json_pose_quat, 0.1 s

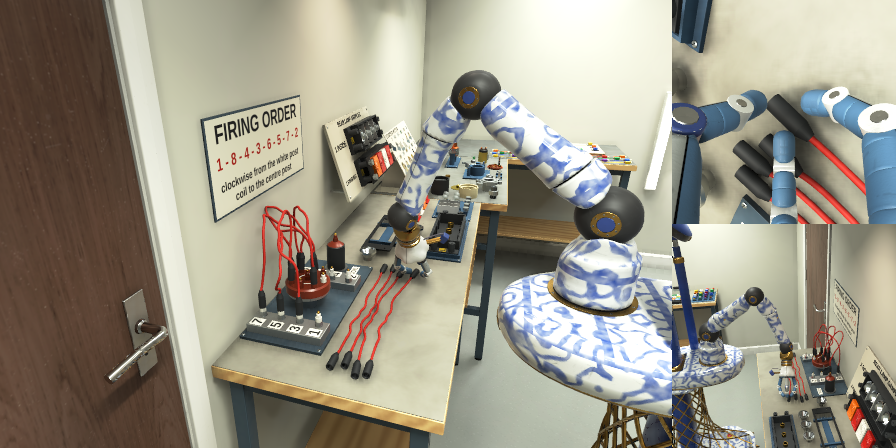R 447 -238 32, -8 -56 -83, 13 82 -56, 30, tips 0 -23 147, 20 11 146, -20 12 146. Base. Camera 271 894 623, 32 -87 -37, -94 -34 -3
{"arm": {"position": [0.447, -0.238, 0.032], "rotation": [0.018, -0.074, -0.953, 0.294], "gripper": 0.030, "thumb": [0.000, -0.023, 0.147], "index": [0.020, 0.011, 0.146], "middle": [-0.020, 0.012, 0.146]}, "base": [0.000, 0.000, 0.000]}

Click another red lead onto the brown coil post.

{"arm": {"position": [0.435, -0.237, 0.033], "rotation": [0.019, -0.074, -0.953, 0.294], "middle": [-0.020, 0.012, 0.147]}}
